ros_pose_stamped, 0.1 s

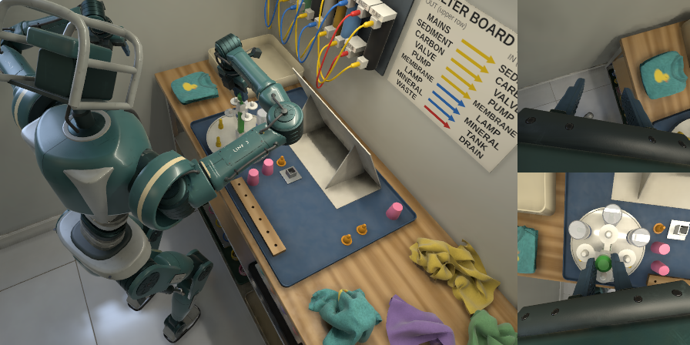R 508 -69 1076, 26 -4 -97, -11 -99 1, 24. L 398 391 1091, 35 24 -91, 57 -82 0, 59. Base. Camera -227 -614 1877, 51 31 -80, 58 -81 6
right_pose: {position: {x: 0.5084, y: -0.0689, z: 1.0760}, orientation: {x: 0.990, y: -0.053, z: 0.131, w: 0.011}}
right_gripper: {position: 0.0238}
left_pose: {position: {x: 0.3980, y: 0.3907, z: 1.0908}, orientation: {x: -0.931, y: -0.293, z: -0.206, w: 0.065}}
left_gripper: {position: 0.0587}
base: {forward: 0.0000, left: 0.0000, turn_left: 0.000}

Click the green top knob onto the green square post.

right_pose: {position: {x: 0.5075, y: -0.0693, z: 1.0690}, orientation: {x: 0.990, y: -0.053, z: 0.131, w: 0.012}}
right_gripper: {position: 0.0140}
left_gripper: {position: 0.0592}
base: {forward: 0.0001, left: 0.0000, turn_left: 0.000}
